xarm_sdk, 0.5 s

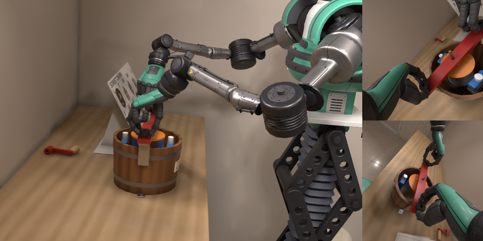R 504 -123 215, 0 -1 -100, 22 98 -1, 24, tips 15 28 123, 23 67 125, 6 68 125, -10 40 61, -21 40 55. L 503 123 212, 0 0 -100, -96 26 0, 23, tips 15 -29 124, 24 -68 125, 6 -67 124, -10 -40 61, -21 -39 55. Base. Camera 397 1422 645, 1 -96 -29, -100 -3 8
right.set_servo_cartesian([503.7, -123.4, 214.9, -179.3, 0.3, 167.5])
right.set_gripper_position(217)
right.move_thumb(15.1, 27.7, 123.4)
right.move_index(23.4, 66.8, 125.0)
right.move_middle(5.9, 67.6, 124.7)
right.move_ring(-9.7, 40.2, 61.4)
right.move_little(-21.2, 39.6, 55.4)
left.set_servo_cartesian([503.3, 122.9, 211.6, 179.9, 0.2, -105.2])
left.set_gripper_position(204)
left.move_thumb(15.3, -29.2, 124.1)
left.move_index(23.8, -67.7, 125.1)
left.move_middle(6.0, -66.7, 124.5)
left.move_ring(-9.8, -40.1, 61.3)
left.move_little(-20.6, -39.0, 55.2)
base.move(0.0, 0.0, 0.0)

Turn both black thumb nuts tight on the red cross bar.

right.set_servo_cartesian([504.4, -123.3, 214.5, -179.5, 0.5, 148.5])
right.set_gripper_position(78)
right.move_thumb(16.3, 43.0, 119.5)
right.move_index(22.4, 58.0, 122.9)
right.move_middle(6.3, 58.1, 121.6)
right.move_ring(-9.6, 41.2, 57.4)
right.move_little(-21.3, 41.1, 52.1)
left.set_servo_cartesian([503.2, 122.8, 212.3, 179.8, 0.3, -124.3])
left.set_gripper_position(72)
left.move_thumb(16.3, -46.2, 118.7)
left.move_index(22.5, -57.1, 122.3)
left.move_middle(5.9, -58.4, 121.6)
left.move_ring(-9.7, -40.6, 58.0)
left.move_little(-20.7, -39.2, 52.9)
base.move(0.1, 0.1, 0.0)
